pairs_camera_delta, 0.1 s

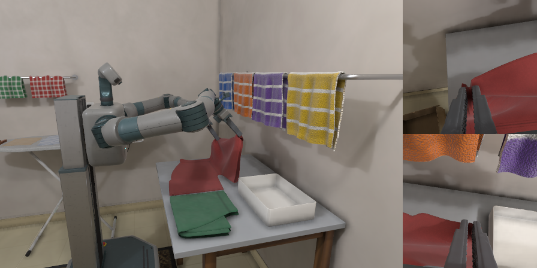R 195 -4 1284, 65 68 34, 25 24 -94, 8. L 105 27 1666, 55 76 33, 25 23 -94, 10. Base. Camera 1392, 0 -97 -24

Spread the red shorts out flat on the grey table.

R: position x=+1 y=+1 z=+0 grip=-4 | L: position x=+1 y=+1 z=+1 rotation rx=+0.0 ry=+0.0 rz=+0.0 grip=-5 | base forward=-6 left=+0 turn_left=+0.0
